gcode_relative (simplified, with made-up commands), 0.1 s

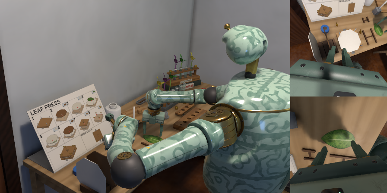R 547 -182 866, 0 -1 -100, -92 -39 0, 76. L 463 242 1023, 52 -30 -80, -49 -87 1, 22. Base. Camera -243 1082 1759, 51 -75 -42, -82 -57 4

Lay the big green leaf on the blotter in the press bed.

T1 G91 G1 X0.3 Y-2.3 Z-10.7
